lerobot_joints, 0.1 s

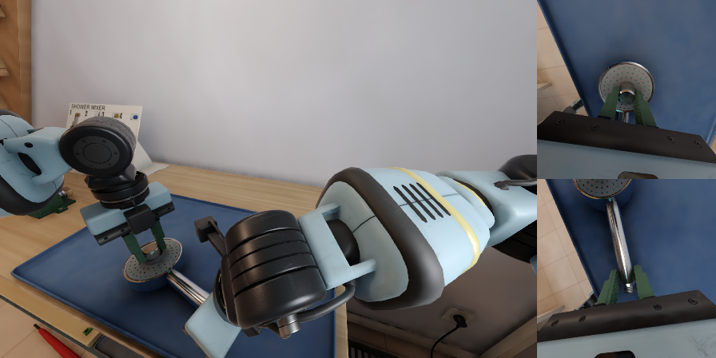R joints 138 14 -89 122 -102 70 -127, 405 80 28, 25 40 -88, 85 -52 1, 27. L joints 148 48 -96 110 106 -94 111, 495 229 62, 0 1 -100, 77 -64 0, 27. Torso joints 241. Base. Camera 255 0 348, 88 0 -48, 0 -100 0
{"right_j1.pos": 138.1, "right_j2.pos": 14.2, "right_j3.pos": -89.4, "right_j4.pos": 121.7, "right_j5.pos": -101.6, "right_j6.pos": 69.7, "right_j7.pos": -126.9, "right_grip.pos": 25, "left_j1.pos": 147.6, "left_j2.pos": 48.5, "left_j3.pos": -96.5, "left_j4.pos": 109.6, "left_j5.pos": 105.8, "left_j6.pos": -94.3, "left_j7.pos": 111.2, "left_grip.pos": 24, "t1.pos": 241.3, "forward.pos": 0.0, "left.pos": 0.0, "turn_left.pos": 0.0}

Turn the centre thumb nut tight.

{"right_j1.pos": 138.2, "right_j2.pos": 14.1, "right_j3.pos": -89.4, "right_j4.pos": 121.7, "right_j5.pos": -101.7, "right_j6.pos": 69.9, "right_j7.pos": -126.3, "right_grip.pos": 0, "left_j1.pos": 146.0, "left_j2.pos": 48.4, "left_j3.pos": -94.4, "left_j4.pos": 109.4, "left_j5.pos": 105.4, "left_j6.pos": -95.7, "left_j7.pos": 83.6, "left_grip.pos": 0, "t1.pos": 240.9, "forward.pos": -0.2, "left.pos": 0.3, "turn_left.pos": 0.0}
